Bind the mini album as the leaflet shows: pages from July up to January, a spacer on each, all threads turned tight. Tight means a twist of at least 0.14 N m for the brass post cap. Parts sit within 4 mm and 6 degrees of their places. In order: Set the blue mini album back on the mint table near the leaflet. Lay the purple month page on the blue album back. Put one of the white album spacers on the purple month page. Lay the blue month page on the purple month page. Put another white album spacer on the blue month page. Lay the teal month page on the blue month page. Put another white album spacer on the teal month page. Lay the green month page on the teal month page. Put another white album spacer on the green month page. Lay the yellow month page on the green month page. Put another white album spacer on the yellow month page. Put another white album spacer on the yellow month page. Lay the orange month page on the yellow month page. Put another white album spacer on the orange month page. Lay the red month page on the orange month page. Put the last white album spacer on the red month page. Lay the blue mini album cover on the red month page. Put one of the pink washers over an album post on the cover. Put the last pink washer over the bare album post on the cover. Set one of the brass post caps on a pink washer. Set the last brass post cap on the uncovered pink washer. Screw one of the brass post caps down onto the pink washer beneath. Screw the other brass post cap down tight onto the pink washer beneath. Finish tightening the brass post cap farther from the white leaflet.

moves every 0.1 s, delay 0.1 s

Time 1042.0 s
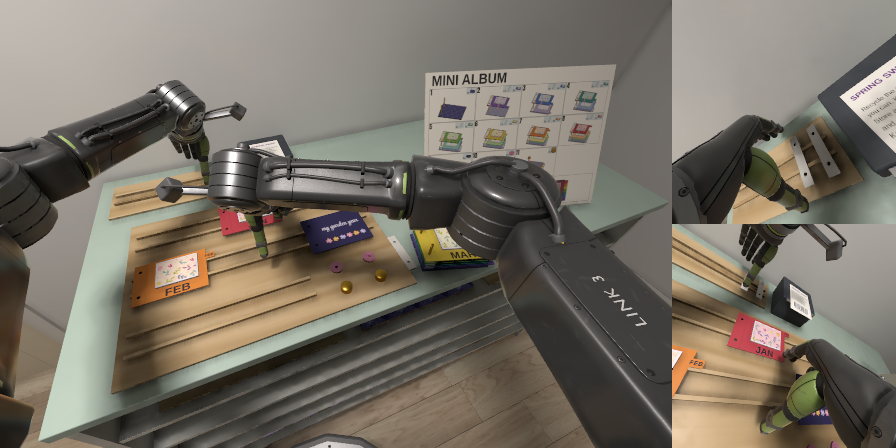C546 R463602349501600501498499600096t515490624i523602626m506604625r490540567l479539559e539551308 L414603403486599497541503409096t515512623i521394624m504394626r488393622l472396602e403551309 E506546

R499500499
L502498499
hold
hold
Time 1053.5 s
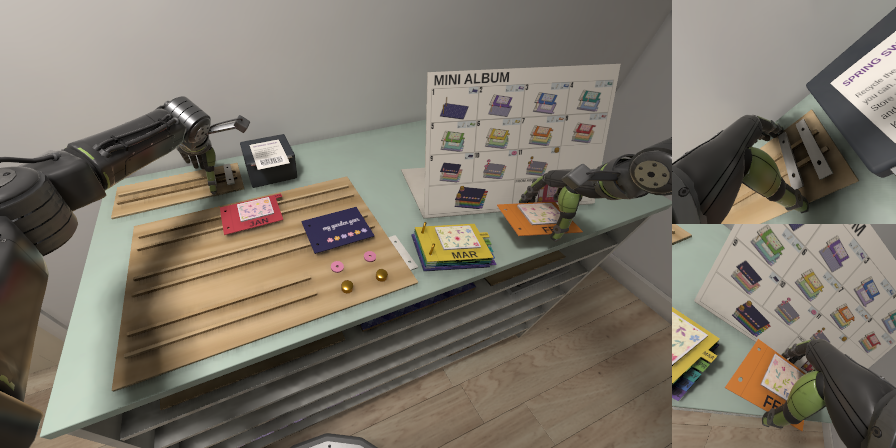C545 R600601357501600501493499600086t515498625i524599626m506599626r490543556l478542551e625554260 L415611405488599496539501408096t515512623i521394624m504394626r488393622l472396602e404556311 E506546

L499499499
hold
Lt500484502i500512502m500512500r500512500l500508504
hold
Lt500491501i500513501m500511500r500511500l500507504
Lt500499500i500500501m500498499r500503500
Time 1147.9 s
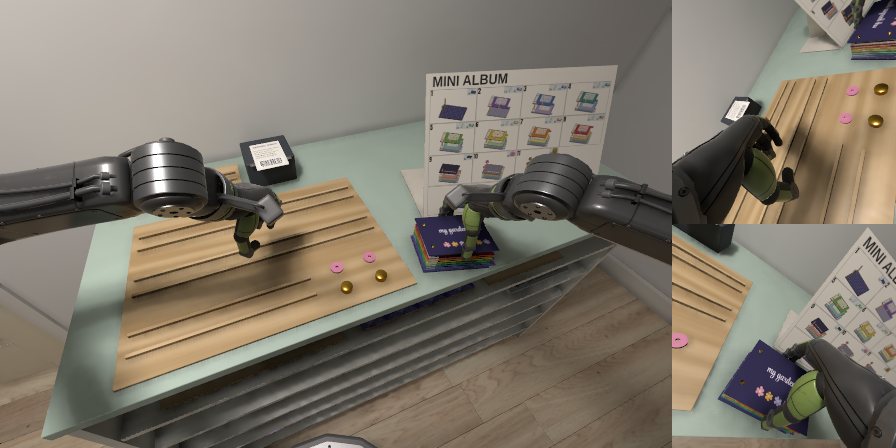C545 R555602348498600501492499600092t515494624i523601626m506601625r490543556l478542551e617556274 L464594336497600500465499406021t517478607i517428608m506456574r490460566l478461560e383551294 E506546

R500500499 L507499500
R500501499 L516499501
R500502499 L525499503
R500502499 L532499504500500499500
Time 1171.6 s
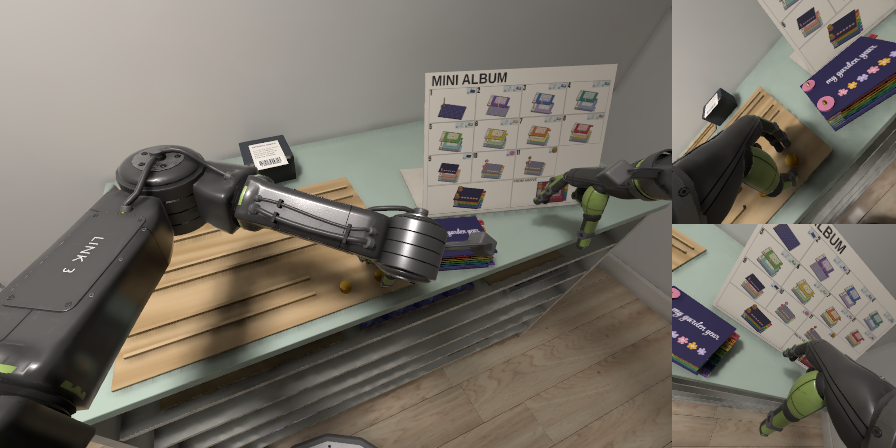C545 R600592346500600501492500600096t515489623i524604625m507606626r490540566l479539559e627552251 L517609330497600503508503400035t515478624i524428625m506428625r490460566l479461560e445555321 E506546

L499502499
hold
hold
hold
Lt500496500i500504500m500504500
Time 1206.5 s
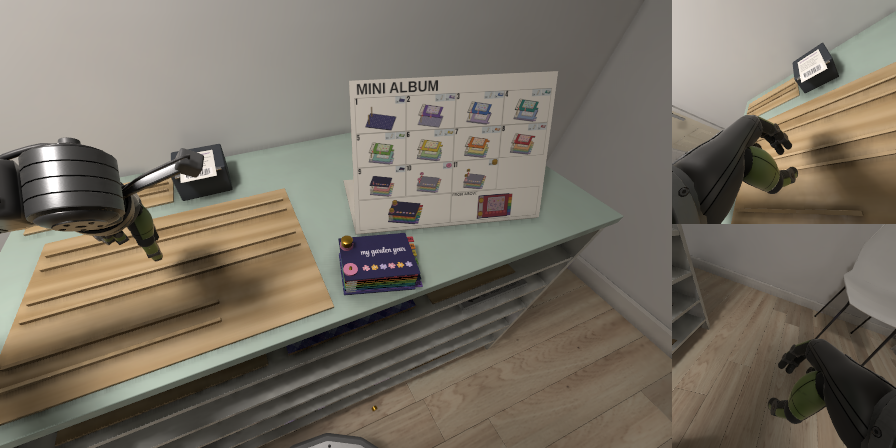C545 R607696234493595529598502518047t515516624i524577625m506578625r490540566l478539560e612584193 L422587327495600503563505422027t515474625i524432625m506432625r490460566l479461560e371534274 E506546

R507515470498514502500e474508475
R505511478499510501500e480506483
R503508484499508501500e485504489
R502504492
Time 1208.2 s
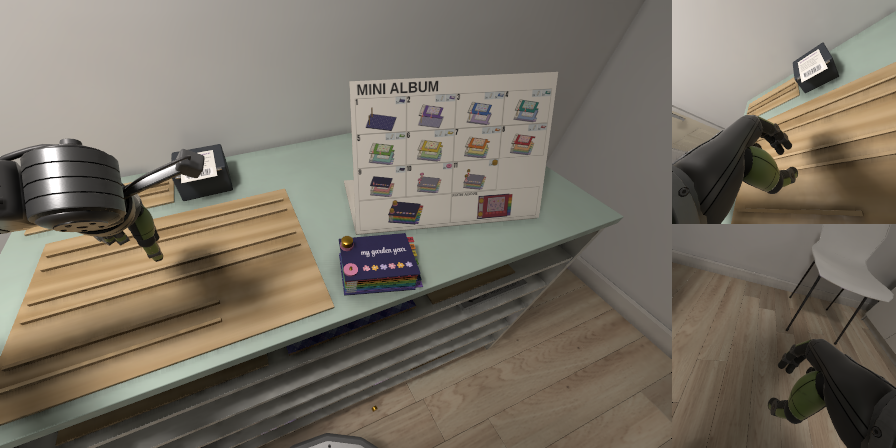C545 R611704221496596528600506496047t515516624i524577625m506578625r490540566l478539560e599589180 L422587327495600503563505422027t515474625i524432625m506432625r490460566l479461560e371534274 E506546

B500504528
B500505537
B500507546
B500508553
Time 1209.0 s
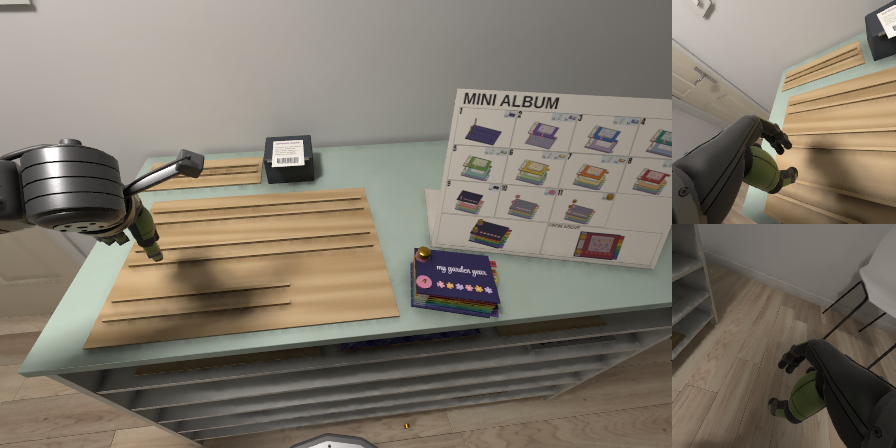C545 R611704221496596528600506496047t515516624i524577625m506578625r490540566l478539560e598589177 L422587327495600503563505422027t515474625i524432625m506432625r490460566l479461560e373534277 E506546

B499511578
B499511579
B499511579
B500512578
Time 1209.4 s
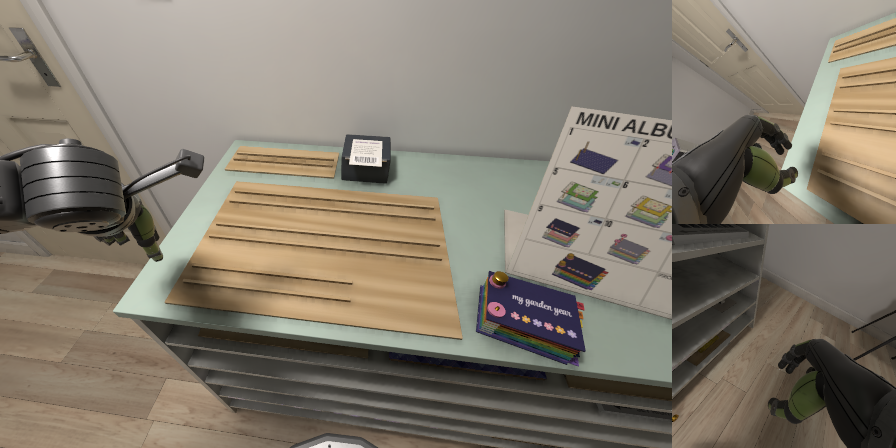C545 R611704221496596528600506496047t515516624i524577625m506578625r490540566l478539560e598589177 L422587327495600503563505422027t515474625i524432625m506432625r490460566l479461560e373534277 E506546

B500511575
B499511572
B499510566
B499509559
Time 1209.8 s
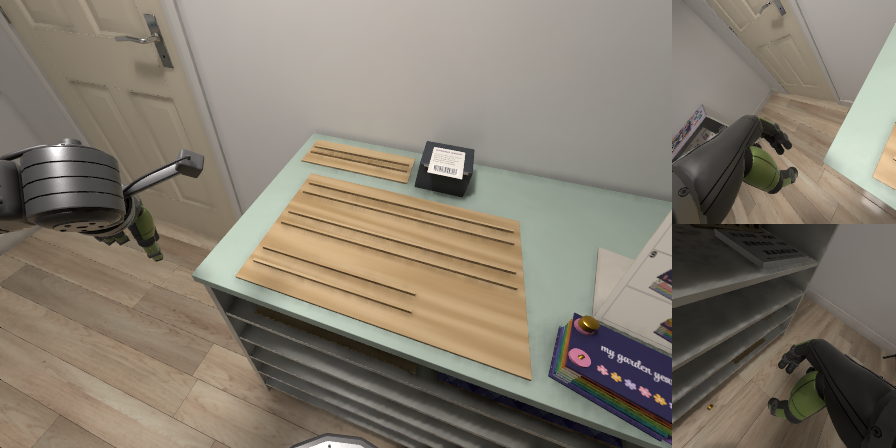C545 R611704220496596528600506496047t515516624i524577625m506578625r490540566l478539560e598589177 L422587327495600503563505422027t515474625i524432625m506432625r490460566l479461560e373534277 E506546

B500507552
B500506545
B500505536
B500504527
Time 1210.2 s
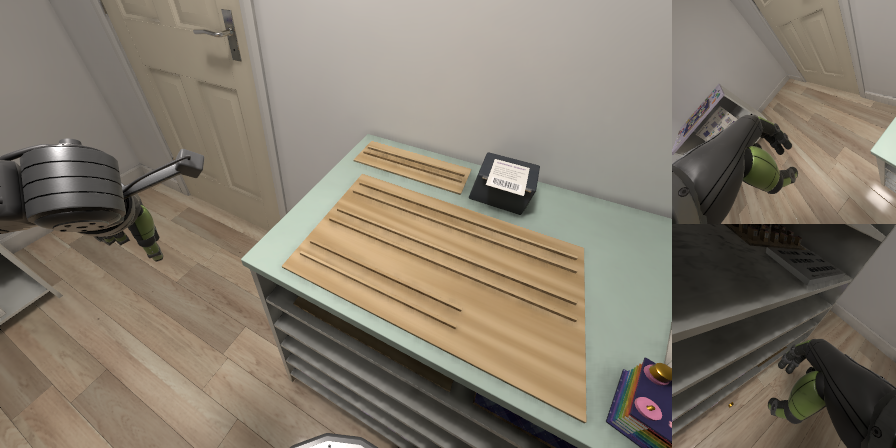C545 R611704221496596528600506496047t515516624i524577625m506578625r490540566l478539560e599589179 L422587327495600503563505422027t515474625i524432625m506432625r490460566l479461560e372534275 E506546

B500503517
hold
hold
hold
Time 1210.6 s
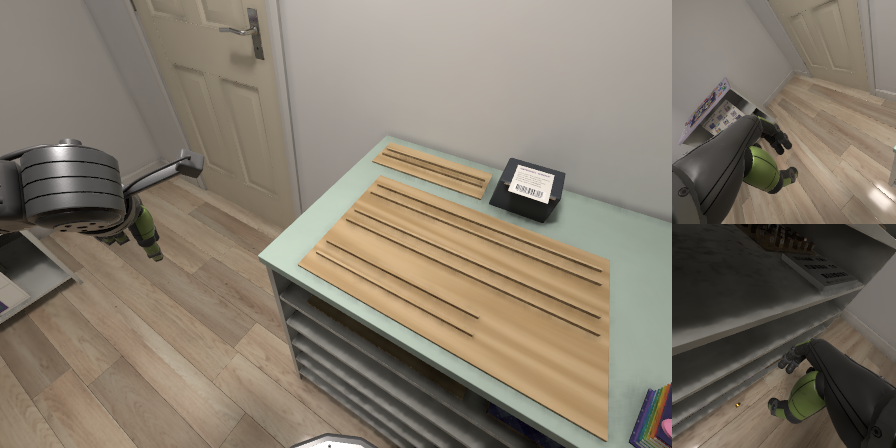C545 R611704221496596528600505496047t515516624i524577625m506578625r490540566l478539560e599589180 L423587327495600503563505422027t515474625i524432625m506432625r490460566l479461560e371534274 E506546

hold
hold
hold
R500501500 L500502501
R500505501e500505500 L500505501e500506500
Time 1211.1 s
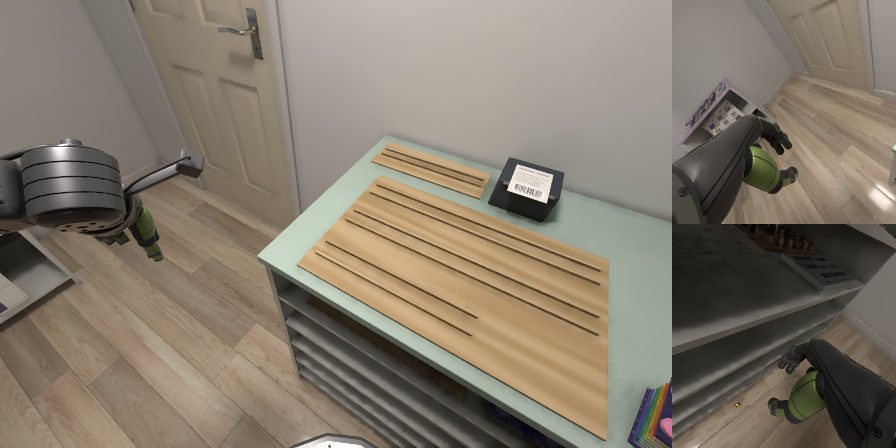C545 R611704221496596528600506496047t515516624i524577625m506578625r490540566l478539560e599589180 L422587327495600503563505422027t515474625i524432625m506432625r490460566l479461560e371534274 E506546

R500509501e501510500 L500509501e500511499
R500513501e501514500 L500513501e500515499
R500516500e500517500 L500517501e500518500
R500520500e499520500 L500521501e500519500
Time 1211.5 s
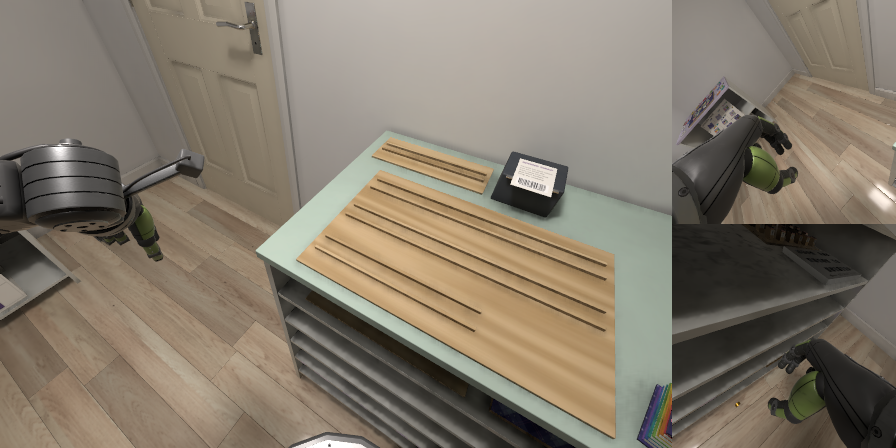C545 R611704221496596528600505496047t515516624i524577625m506578625r490540566l478539560e599588180 L422587327495600503563505422027t515474625i524432625m506432625r490460566l479461560e371533274 E506546

R500524501e497524500 L500524501e500521500
R500524501e497524500 L500524501e500522500
R500521500e499521500 L500521500e500521500
R500518500e500519500 L500519501e500520500
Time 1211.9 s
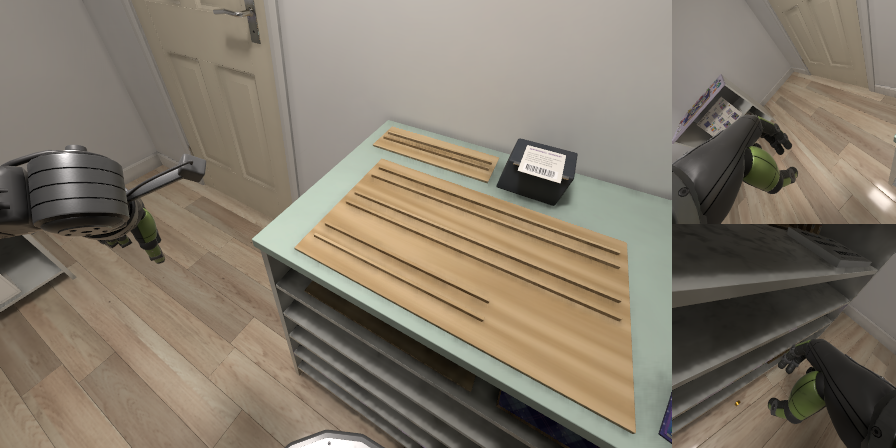C545 R611706221496596528600505496047t515516624i524577625m506578625r490540566l478539560e598589180 L422589327495600503563505422027t515474625i524432625m506432625r490460566l479461560e371534274 E506546

R500519501e500519500 L500519501e500520500
R500518501e501519500 L500519501e500519499
R500519500e501519500 L500519501e500520499
R500520500e500520500 L500520501e500521500
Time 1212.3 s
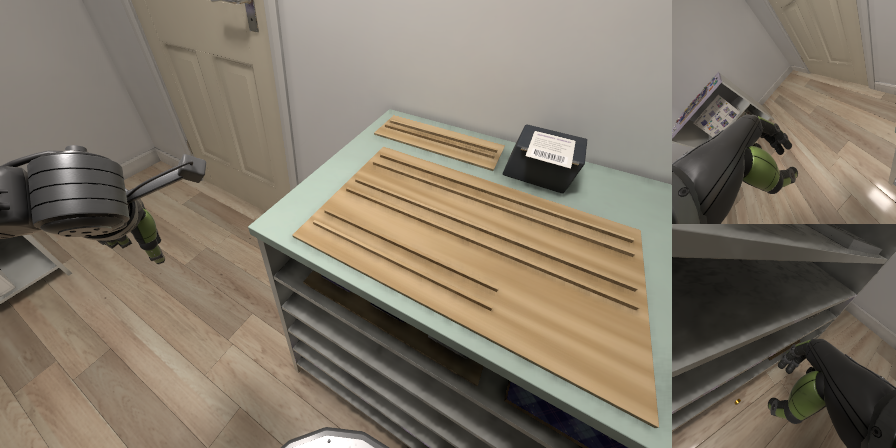C545 R611705221496596528600506496047t515516624i524577625m506578625r490540566l478539560e598589181 L422589327495600503563505422027t515474625i524432625m506432625r490460566l479461560e371534274 E506546

R500519500e500520500 L500520501e500520500
R500519500e500519499 L500519501e500520499
R500520500e500520499 L500520501e500521499
R500521501e500522500 L500522501e500522500
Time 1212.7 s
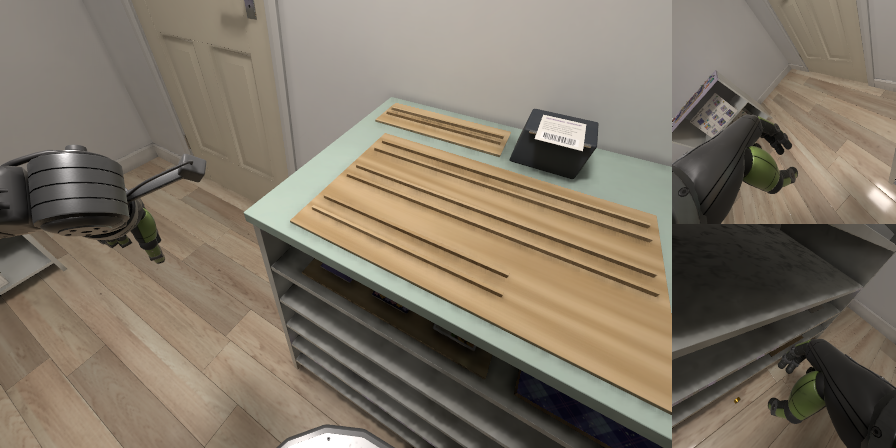C545 R611706221496596528600505496047t515516624i524577625m506578625r490540566l478539560e598589181 L422589327495600503563505422027t515474625i524432625m506432625r490460566l479461560e371534274 E506546

R500522501e499522500 L500522501e500522500
R500520500e500521500 L500520501e500521500
R500518500e501519500 L500519500e500520499
R500519500e500520500 L500520500e500520499
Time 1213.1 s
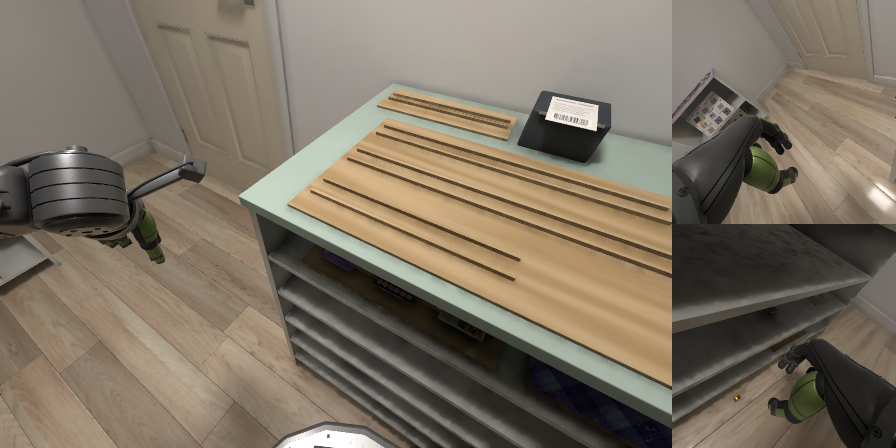C545 R611706221496596528600505496047t515516624i524577625m506578625r490540566l478539560e598589181 L422589327495600503563505422027t515474625i524432625m506432625r490460566l479461560e371534274 E506546

R500519500e500520500 L500520501e500520500
R500520501e500520500 L500520501e500520500
R500520500e499520500 L500520501e500520500
R500518500e500519499 L501519501e500520500
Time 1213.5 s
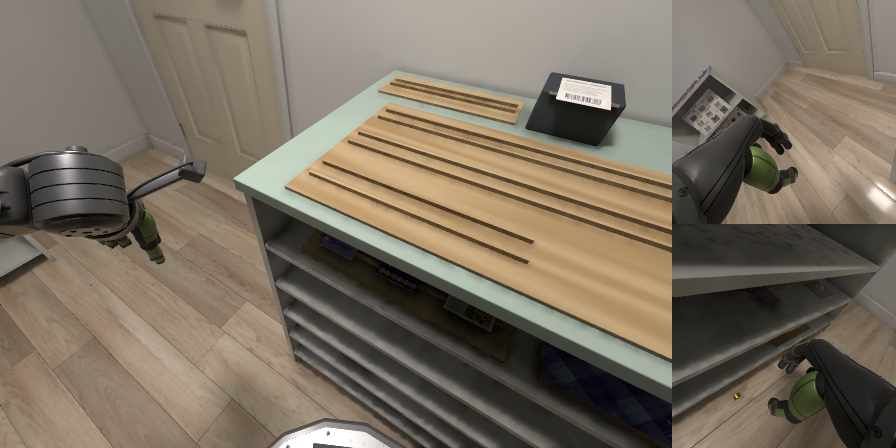C545 R611706221496596528600505496047t515516624i524577625m506578625r490540566l478539560e598589181 L422589327495600503563505422027t515474625i524432625m506432625r490460566l479461560e371534274 E506546

R500519500e500520499 L500520501e500521499
R500521501e500521500 L500521501e500522499
R500520501e500521500 L500520500e500521499
R500520500e500520500 L500520500e500521499
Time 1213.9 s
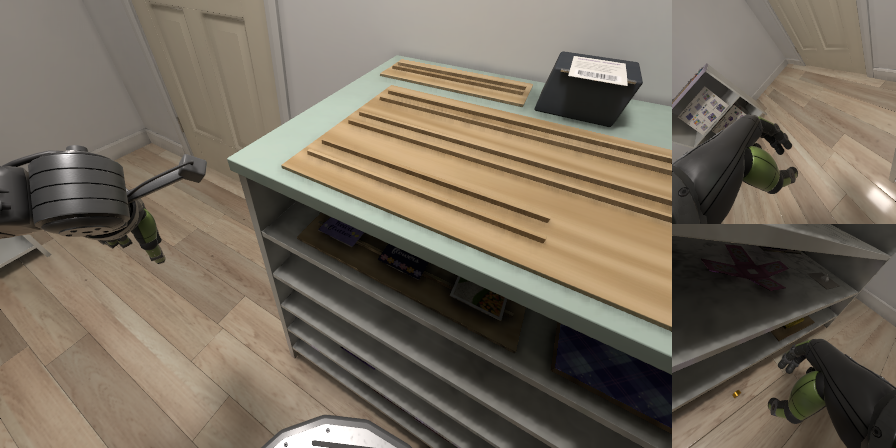C545 R611706221496596528600506496047t515516624i524577625m506578625r490540566l478539560e598589181 L422589327495600503563505422027t515474625i524432625m506432625r490460566l479461560e371534274 E506546

R500519500e501519500 L500519501e500520499
R500519500e501519500 L500519501e500521499
R500517500e501518499 L500518501e500520499
R500514500e503515499 L500515500e500518499
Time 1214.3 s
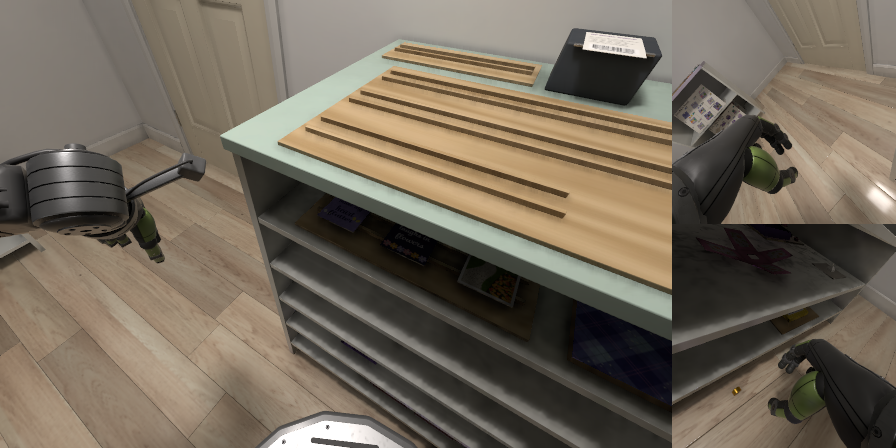C545 R611705221496596528600506496047t515516624i524577625m506578625r490540566l478539560e598589181 L422588327495600503563505422027t515474625i524432625m506432625r490460566l479461560e371534274 E506546

R501510500e502511500 L500510501e500513499
R500506500e501506500 L500506501e500508499
Re499502499
hold
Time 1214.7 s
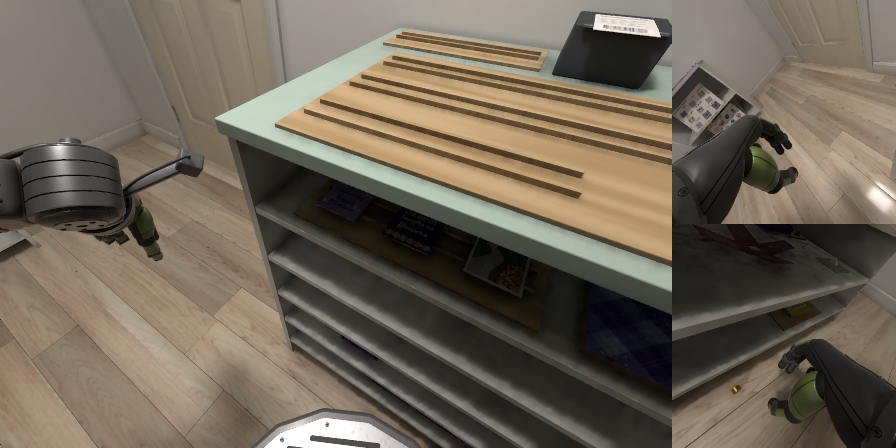C545 R611704221496596528600506496047t515516624i524577625m506578625r490540566l478539560e599588180 L422587327495600503563505422027t515474625i524432625m506432625r490460566l479461560e371534274 E506546

hold
hold
R498506504500503499500t500501500m500499500e489509497
R495512508501505499500t500505500i500498500m500498500l501500499e477519495
R493519512502508498500t500504500i500496500m500496500l501500500e466528495
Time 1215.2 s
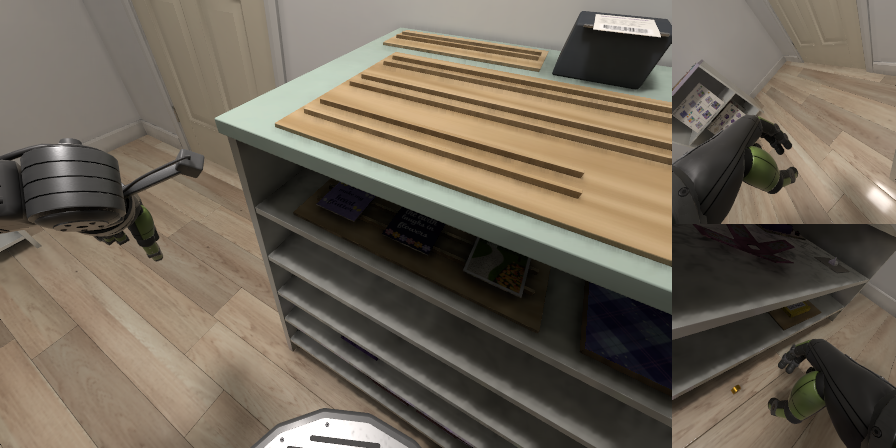C545 R610705221497596528600505494047t515516624i524577625m506578625r490540566l478539560e597590180 L422587327495600503563505422027t515474625i524432625m506432625r490460566l479461560e371534274 E506546

R491525514502511497500t500504500i500498500m500499500e457535500
R489530517503513497500t500501500i500498500m500498500e450541508
R489533519503514497500t500504500i500499500e448542518
R494530518502513497500t500499500i500501500m500501500e455537524
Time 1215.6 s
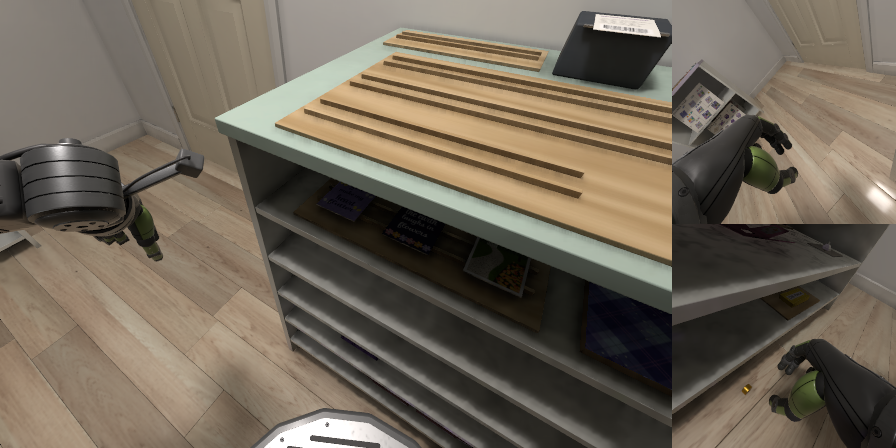C545 R607715227505595532598502479040t515520624i524574625m506575625r490540566l479539559e579605180 L422587327495600503563505422027t515474625i524432625m506432625r490460566l479461560e371534274 E506546

R499525516502509497500t500504500i500498500m500499500e465529526
R502519512501505498500t500498500i500499500e478520522
R503514509i500499500e490513517
R503507504e498505509
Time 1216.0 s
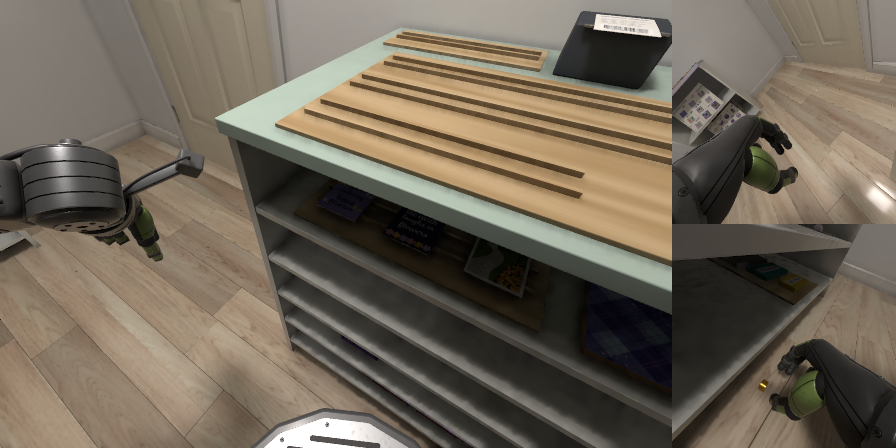C545 R606727234513593534594499465036t515522624i524573625m506574625r490540566l479539559e564618191 L422587327495600503563505422027t515474625i524432625m506432625r490460566l479461560e371534274 E506546

hold
R500500500
hold
Rt500494500i500507500m500507500
R500499499499497500500t500482500i500519500m500519500
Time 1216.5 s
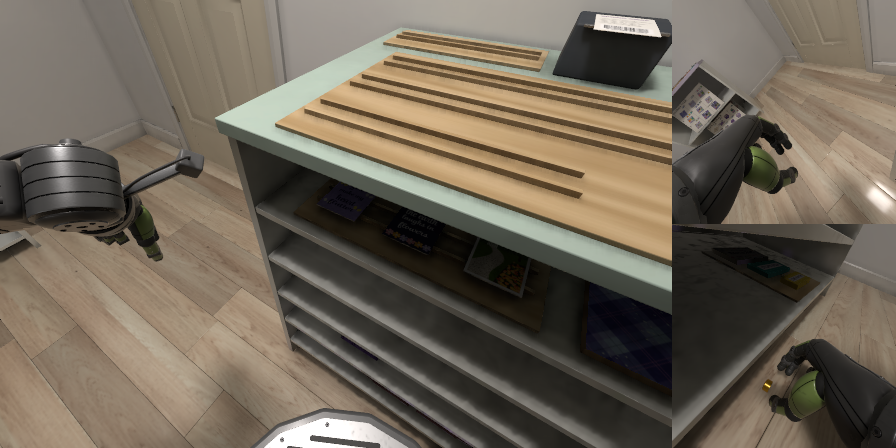C545 R607729235513593533594499465039t515520624i524573625m506573625r490540566l479539559e563620193 L422587327495600503563505422027t515474625i524432625m506432625r490460566l479461560e371534274 E506546

R500499498498494500500t500474500i500529500m500530500
R499499498498492500500t500475499m500526500
R498499498497489499500t500483498
R498499497496486498500i500505499
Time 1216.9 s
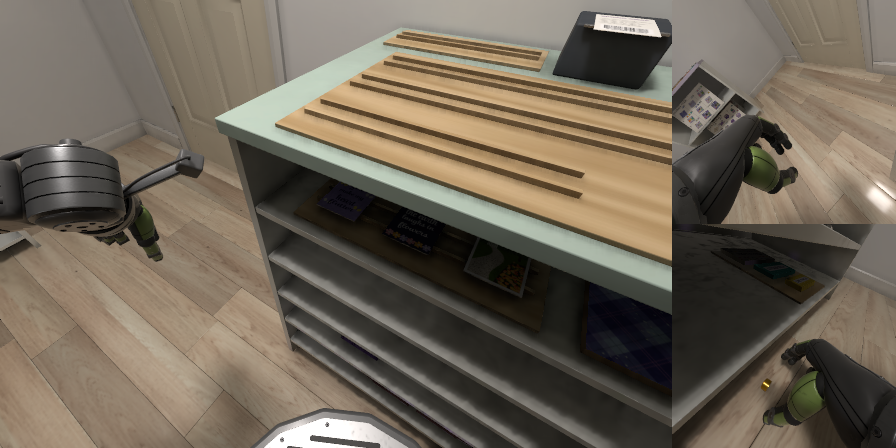C545 R607729234511594532596498472090t515496625i524601626m506601625r490540566l479539559e565619192 L422587327495600503563505422027t515474625i524432625m506432625r490460566l479461560e371534274 E506546

R498499496496485499500
R498498496496484499500
R497498497496483498500
R498499497496483498500
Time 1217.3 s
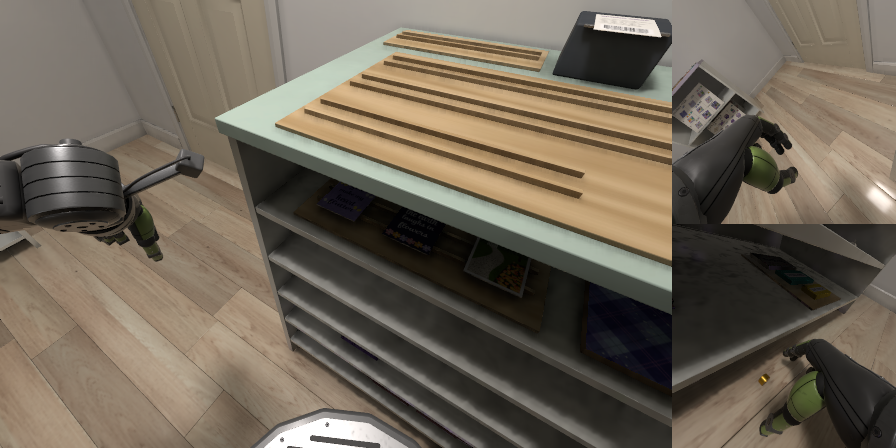C545 R605728233506596528600495495096t515488623i524604625m506606625r490540566l479539559e568616189 L422587327495600503563505422027t515474625i524432625m506432625r490460566l479461560e371534274 E506546

R498499496495483499500
R498498496495483499500
R497498497496483498500
R498499497496483498500
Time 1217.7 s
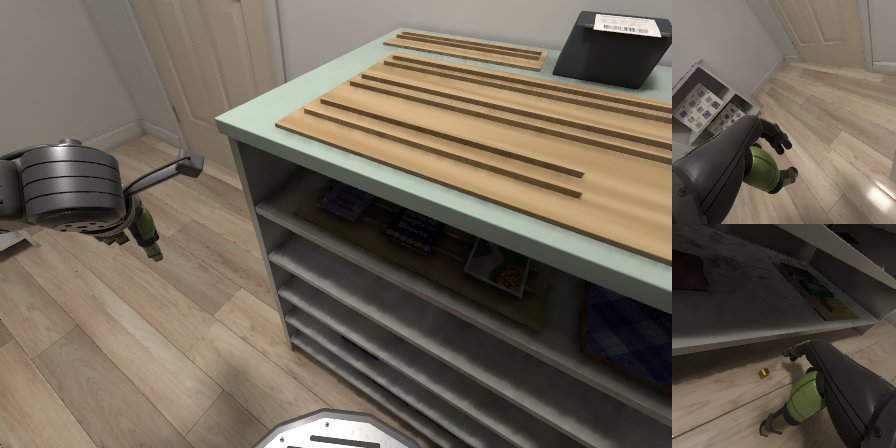C545 R604728231502597522597493521096t515488623i524604625m506606625r490540566l479539559e573614187 L422587327495600503563505422027t515474625i524432625m506432625r490460566l479461560e371534274 E506546

R498499496496483499500
R498499496496483499500
R497499496495483498500
R497499497495483498500
